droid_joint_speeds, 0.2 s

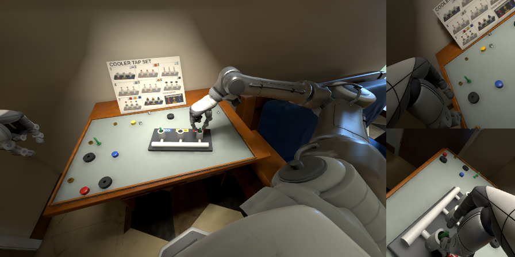R joints 34 84 -26 135 104 -61 -18, 474 -270 105, -1 0 -100, 29 96 0, 10, tips 16 32 134, 17 69 136, 7 48 77, -11 44 69. L joints 85 86 -65 119 -95 66 -137, 533 237 223, 0 0 -100, -97 26 0, 14, tips 15 -29 134, 16 -72 135, 7 -47 80, -11 -44 71. Torso joints 625. Base. Camera 125 -40 507, 62 -35 -70, -49 -87 0

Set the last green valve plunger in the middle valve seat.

[0.00, 0.20, 0.08, 0.12, -0.19, 0.16, 0.64, 0.91, 0.000, 0.000, 0.000, 0.000, 0.000, 0.000, 0.001, 0.004, 0.007, 0.000, 0.000, 0.000, -0.10, -0.33, -0.08, -0.26, -0.24, -0.07, 0.03, 0.89, -0.004, 0.013, 0.000, -0.002, -0.012, 0.002, 0.000, 0.000, 0.000, 0.000, 0.000, 0.000, 0.000, 0.000, 0.000, 0.00]
